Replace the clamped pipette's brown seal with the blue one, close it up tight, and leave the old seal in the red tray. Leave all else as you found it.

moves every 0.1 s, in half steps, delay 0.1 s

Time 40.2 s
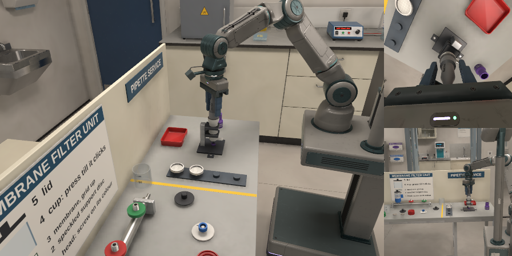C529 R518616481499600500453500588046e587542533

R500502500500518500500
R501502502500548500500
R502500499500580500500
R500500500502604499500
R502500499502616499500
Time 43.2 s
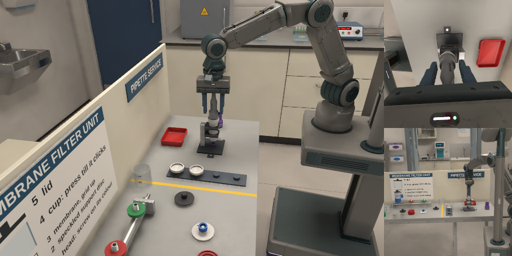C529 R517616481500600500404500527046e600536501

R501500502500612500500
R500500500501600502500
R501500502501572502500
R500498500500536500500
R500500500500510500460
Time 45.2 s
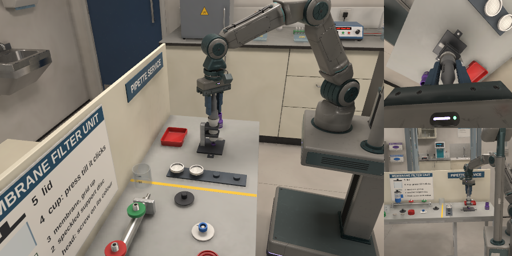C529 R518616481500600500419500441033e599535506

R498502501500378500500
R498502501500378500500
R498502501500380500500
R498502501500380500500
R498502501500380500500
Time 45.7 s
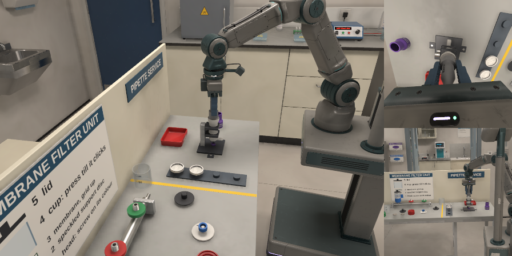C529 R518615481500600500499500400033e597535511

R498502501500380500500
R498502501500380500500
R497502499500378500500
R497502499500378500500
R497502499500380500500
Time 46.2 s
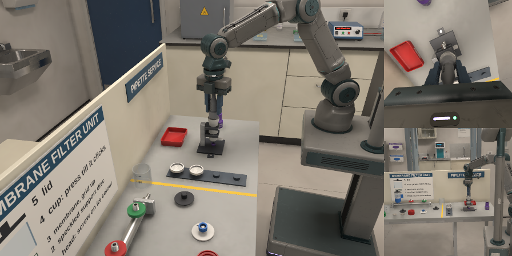C529 R518615481500600500591500458033e595536517

R497502499500380500500
R499502498498380501500
R499502498498380501500
R499502498500380500500
R500502500500378500500
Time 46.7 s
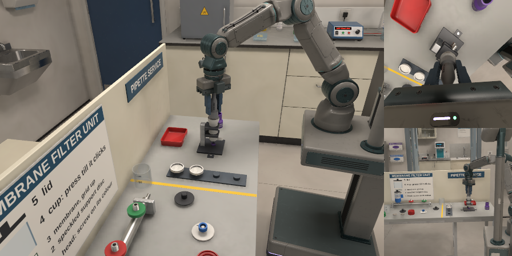C529 R518615481500600500582500557033e592537523

R500502500497378499500
R500502500499380498500
R500502500500380500500
R500502500498388501500
R500502500498400501500
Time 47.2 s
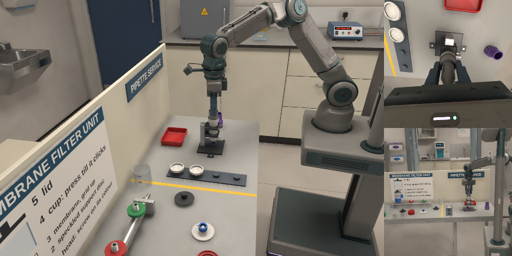C529 R518615481500600500493500600033e589540529

R500502500500428500500
R500502500500464500500
hold
hold
R500502500500500500514
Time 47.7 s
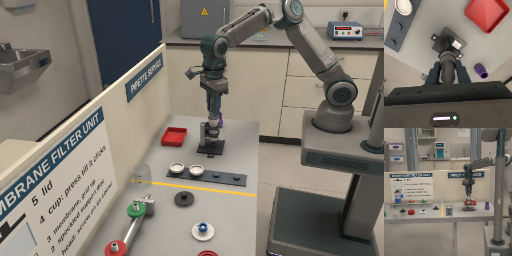C529 R518615481500600500453500588033e587542532

hold
hold
hold
R500500500500506500500
R500500500500532500500
R500500500500564500500
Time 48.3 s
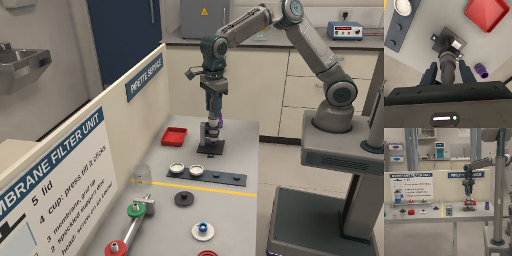C529 R518616481500600500456500590047e587542532

R500498500500594500500
R500498500500610500500
R500500500500618500500
R500500500500620500500
R500500500500620500500
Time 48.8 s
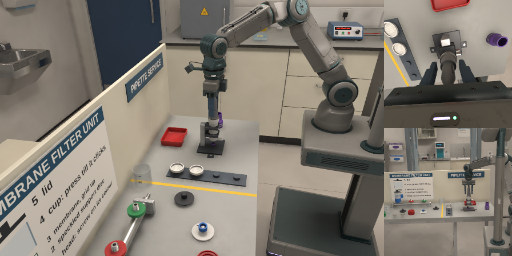C529 R517616481500600500539500592047e590539527

R501500502500620500500
R503500501500620500500
R500500500502620499500
R500498500502620499500
R500500500500620500500
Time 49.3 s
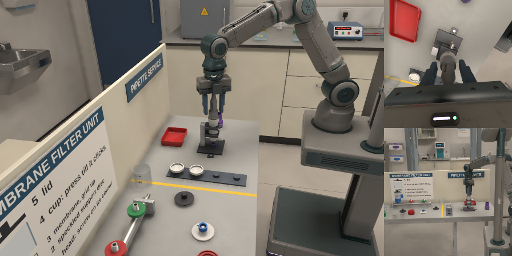C529 R518616481500600500599500513047e593537521

R501500502500620500500
R500500500500620500500
R499500498500620500500
R502500499500620500500
R501500502500622500500
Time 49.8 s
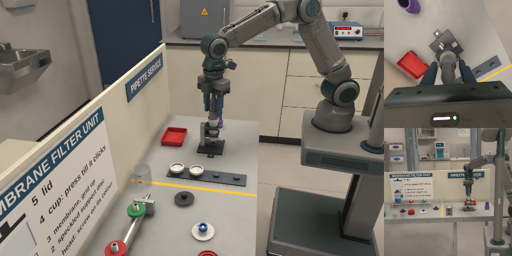C529 R518616481500600500561500421047e595536515

R500500500500622500500
R500500500500620500500
R500498500500620500500
R500500500500620500500
R500500500502620499500
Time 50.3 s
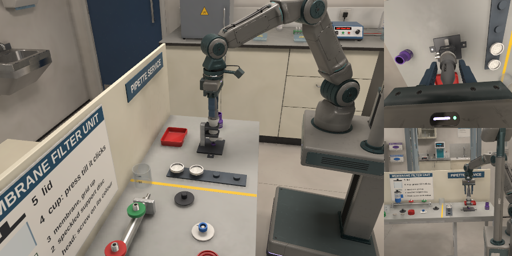C529 R518615481500600500462500407047e597535510

R500500500502620499500
R500500500500620500500
R501500502501620502500
R501500502501620502500
R500500500500620500500
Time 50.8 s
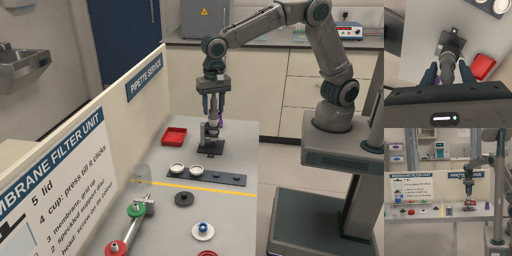C529 R518615481500600500401500485047e599535504

R500500500500620500500
R500500500500620500500
R502498499501618502500
R502498499501606502500
R500498500500588500500
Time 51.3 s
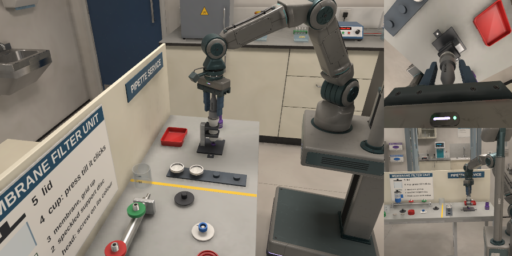C529 R518615481500600500436500577047e600536499

R499500503500554500500
R499500503500522500460
R503500501500504500460
R500500500500500500460
R500500500500500500490
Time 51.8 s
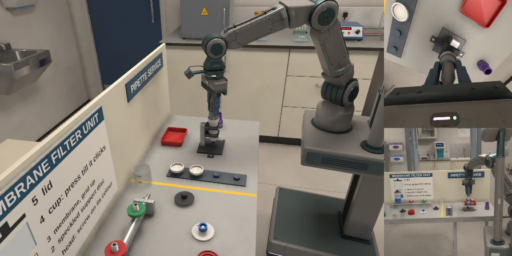C529 R518615481500600500464500593033e601536497

R500500500500494500490
R500494500500466500490
R500490500500434500500
R500490500500406500500
R500488500500390500500
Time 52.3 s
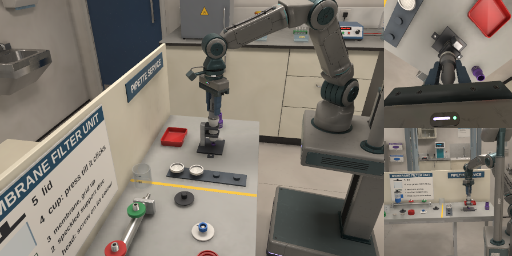C529 R518615481500600500439500579033e601536498

R500488500499382498500
R500488500499380498500
R500488500500380500500
R498490501498380501500
R498490501499380498500
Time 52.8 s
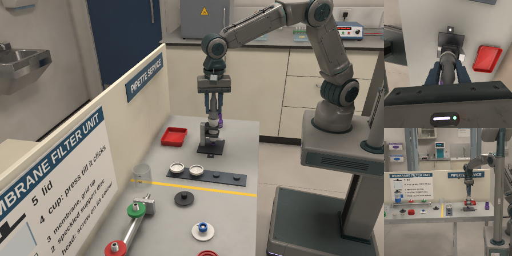C529 R518615481500600500401500489033e600535503

R498490501499380498500
R498490501500378500500
R498490501498378501500
R498490501498380501500
R498490501500380500500
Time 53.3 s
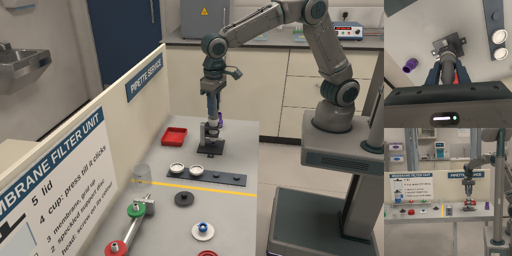C529 R518615481500600500459500409033e598535508

R498490501498380501500
R498490501498380501500
R498490501498380501500
R498490501498378501500
R497490499498378501500
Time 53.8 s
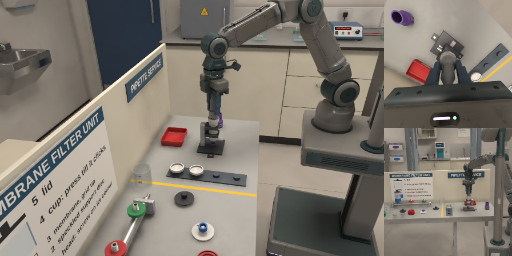C529 R518615481500600500558500418033e596535514

R497490499498380501500
R497490499497380499500
R497488499497380499500
R498490501498380501500
R500490500498380501500
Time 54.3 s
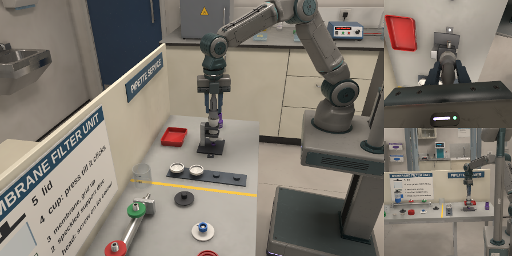C529 R518615481500600500600500509033e594536519

R500490500498380501500
R500488500498378501500
R500488500498378501500
R500488500498380501500
R500488500498380501500
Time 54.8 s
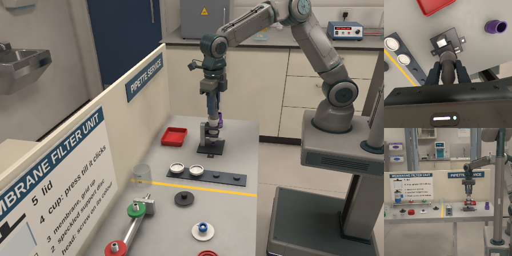C529 R518615481500600500543499590033e591538525

R500488500498382501500
R500488500498394501500
R500488500498412501500
R501498502498446501500
R500504500
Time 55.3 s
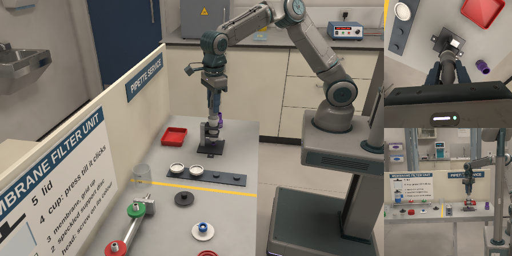C529 R518613481500600500457500590033e588541531

hold
hold
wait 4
R502502499
hold
R500500500
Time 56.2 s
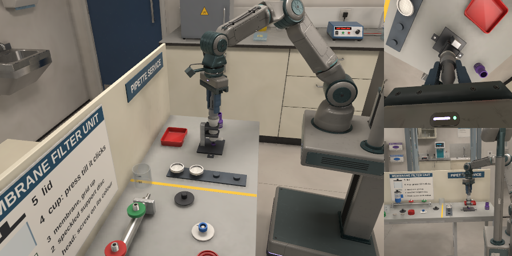C529 R518614481500600500453500588033e588541532

hold
hold
R500484500
R501466502
R501446502
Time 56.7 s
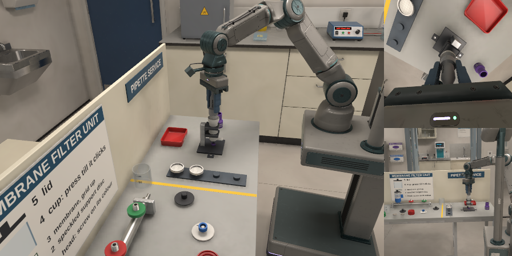C529 R518612481500600500453500588033e588541532

R503438501
R510444503
R520460510502504499500
R539494522502510499500
R557528531500514500500
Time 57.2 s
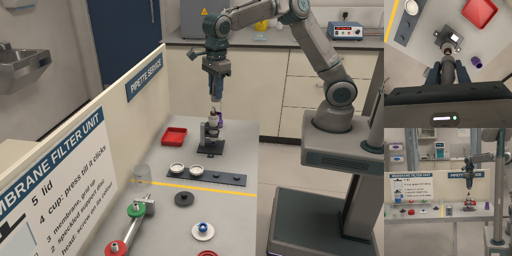C529 R520600483500600500455500589033e592538532

R569556535499518498500
R570570537499522498500
R565580535500524500500
R562586534500526500500
R557590529500526500500
